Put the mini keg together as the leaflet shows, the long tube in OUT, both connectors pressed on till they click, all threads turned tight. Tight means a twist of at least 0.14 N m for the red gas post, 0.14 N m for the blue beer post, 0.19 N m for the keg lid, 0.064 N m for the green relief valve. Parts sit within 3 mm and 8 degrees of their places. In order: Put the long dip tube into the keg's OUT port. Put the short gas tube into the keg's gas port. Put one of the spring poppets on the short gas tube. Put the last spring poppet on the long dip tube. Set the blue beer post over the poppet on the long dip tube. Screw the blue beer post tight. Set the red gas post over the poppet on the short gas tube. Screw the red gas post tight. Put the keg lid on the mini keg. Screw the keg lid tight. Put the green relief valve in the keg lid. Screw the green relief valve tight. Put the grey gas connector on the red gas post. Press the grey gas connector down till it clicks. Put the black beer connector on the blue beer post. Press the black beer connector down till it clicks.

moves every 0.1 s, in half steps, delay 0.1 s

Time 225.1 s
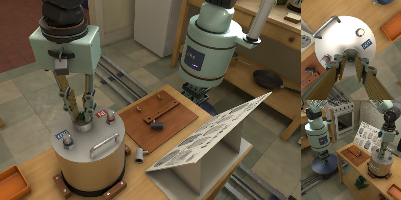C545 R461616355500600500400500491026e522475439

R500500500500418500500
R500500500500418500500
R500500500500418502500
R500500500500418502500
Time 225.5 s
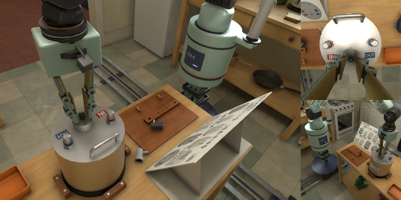C545 R461616355500600500424500435026e522475438

R500500500500418500500
R500500500500418500500
R500500500500418500500
R500498500500418500500
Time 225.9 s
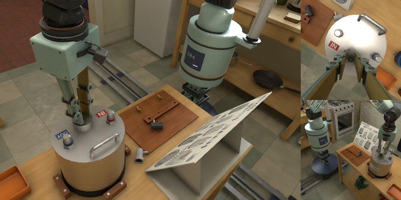C545 R461616355500600500476500403026e522475438

R500500500500430500500
R500500500500462500500
hold
hold
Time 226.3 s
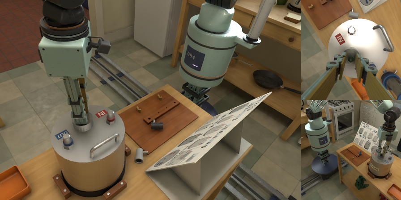C545 R461616355500600500508500400026e522475438

hold
R500500500500500500485
hold
hold
hold
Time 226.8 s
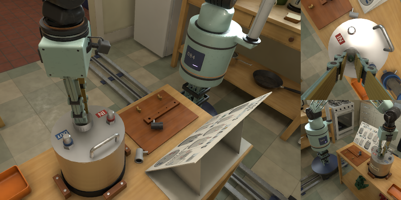C545 R461616355500600500508500400016e522475438

hold
hold
R500500500500514500500
R500500500500546500500
R500500500500572500500
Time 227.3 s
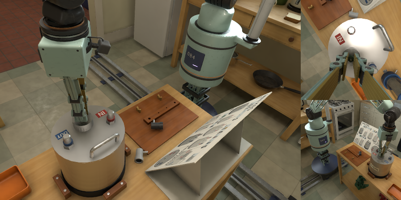C545 R461616355500600500500500400015e522475438

R500500500500580500500
R500500500500582500500
R500500500500582500500
R500500500500582500500
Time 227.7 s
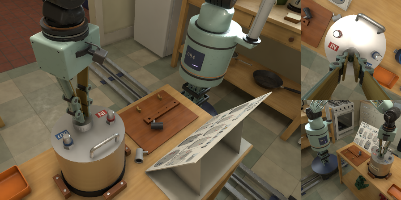C545 R461616355500600500443500418015e522475438

R500500500500582500500
R500500500500582500500
R500500500500582500500
R500500500500582500500
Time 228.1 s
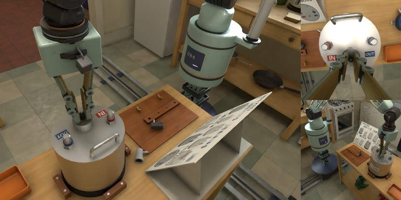C545 R461616355500600500406500466015e522475438

R500500500500582500500
R500500500500582500500
R500500500500582500500
R500500500500582500500
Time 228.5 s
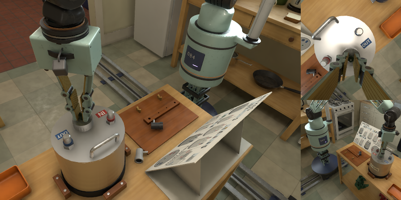C545 R461616355500600500404500527015e522475438

R500500500498582500500
R500500500498582500500
R500500500500582500500
R500500500500584500500
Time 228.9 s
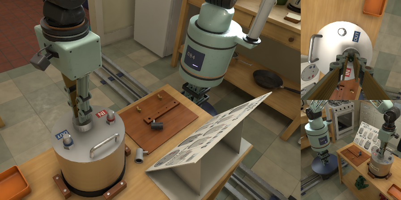C545 R461616355500600500437500578015e522475438

R500500500500582500500
R500500500500582500500
R500500500500582500500
R500500500500582500500
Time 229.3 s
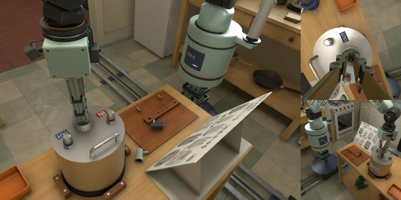C545 R461616355500600500494500600015e522475438

R500500500500582500500
R500500500500582500500
R500500500500582500500
R500500500500582498500
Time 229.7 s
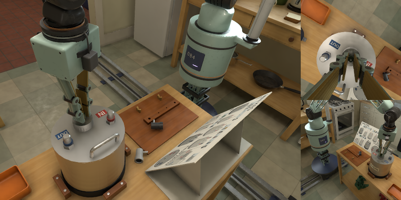C545 R461616355499600500553500585015e522475438

R500500500500582500500
R500500500500582502500
R500500500500582500500
R500500500500582498500
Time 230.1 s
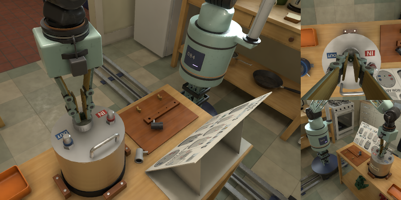C545 R461616355500600501592500538015e522475438

R500500500500582500500
R500500500500582500500
R500500500500582500500
R500500500500564500500
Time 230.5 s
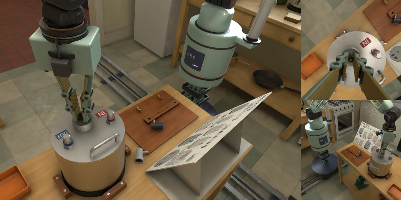C545 R461616355500600500597500478015e522475438

R500500500500532500500
hold
hold
R500500500500500500511
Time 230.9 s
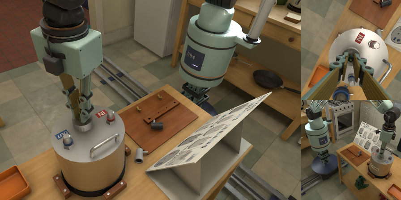C545 R461616355500600500590500457015e522475438

hold
hold
hold
R500500500500494500500
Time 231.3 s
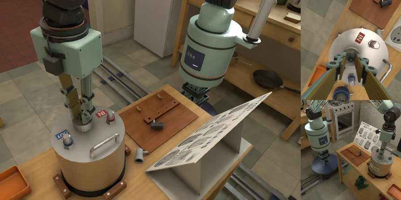C545 R461616355500600500590500457026e522475438

R500500500500464500500
R500500500500434500500
R500500500500420500500
R500500500500418500500
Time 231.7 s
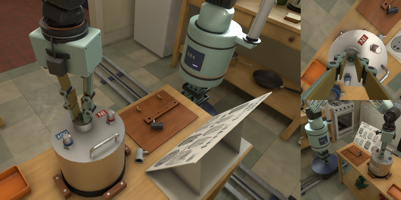C545 R461616355500600500599500488026e522475438

R500500500500418500500
R500500500500418500500
R500500500500418500500
R500500500500416500500
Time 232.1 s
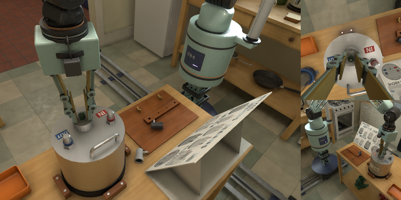C545 R461616355500600500588500548026e522475438

R500500500500418500500
R500500500500418500500
R500500500500418500500
R500500500500418500500
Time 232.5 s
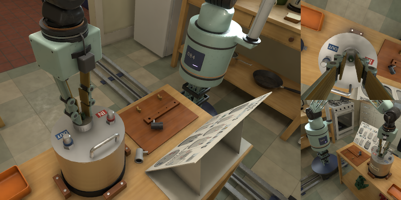C545 R461616355500600500550500587026e522475438

R500500500500418500500
R500500500500418500500
R500500500500418500500
R500500500500418500500
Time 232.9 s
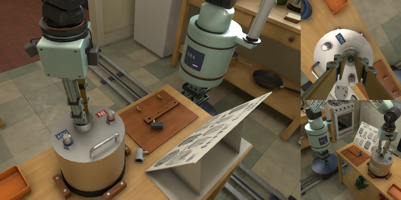C545 R461616355500600500483500598026e522475438

R500500500500418500500
R500500500500418500500
R500500500500418500500
R500500500500418500500
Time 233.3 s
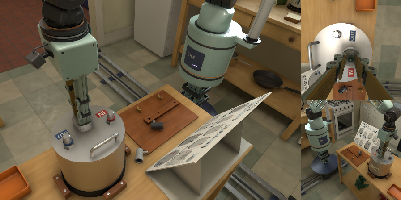C545 R461616355500600500428500570026e522475438

R500500500500418500500
R500500500500418500500
R500500500500418500500
R500500500500418500500
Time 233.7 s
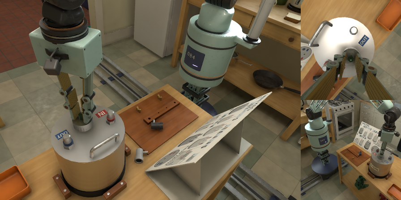C545 R461616355500600500401500515026e522475438

R500500500500418500500
R500500500500418500500
R500500500500424500500
R500500500500452500500
